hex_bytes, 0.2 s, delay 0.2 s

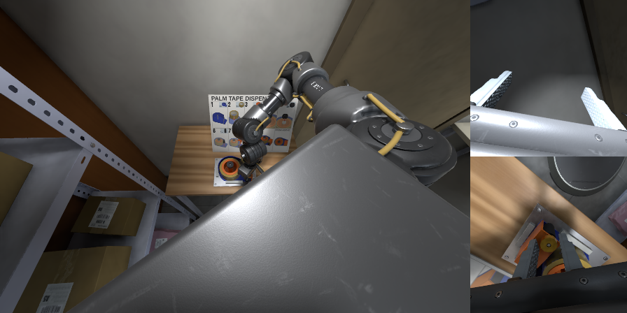R 62 668 290, 0 100 0, -63 0 -77, 32. L -4 -269 394, 46 2 89, 71 60 -38, 110. Base. Head -36 60. Camera 749, 0 87 50, 100 0 0

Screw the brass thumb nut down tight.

8008047FB7FD800281B49800800800800800800000800800800800800
